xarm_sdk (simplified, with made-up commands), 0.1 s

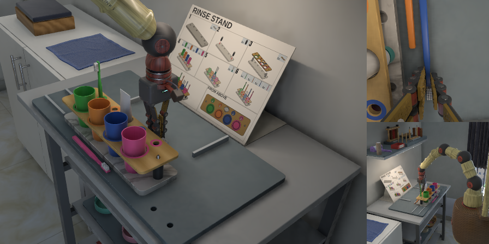R 497 -493 867, 0 0 -100, 93 -36 0, 9. Base. Camera -259 -968 1519, 73 39 -56, 49 -87 5
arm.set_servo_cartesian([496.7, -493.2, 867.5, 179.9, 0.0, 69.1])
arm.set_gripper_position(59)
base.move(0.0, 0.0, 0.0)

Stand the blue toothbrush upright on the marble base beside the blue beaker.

arm.set_servo_cartesian([494.9, -495.1, 906.5, 180.4, -2.0, 64.6])
arm.set_gripper_position(41)
base.move(0.0, 0.2, 0.0)
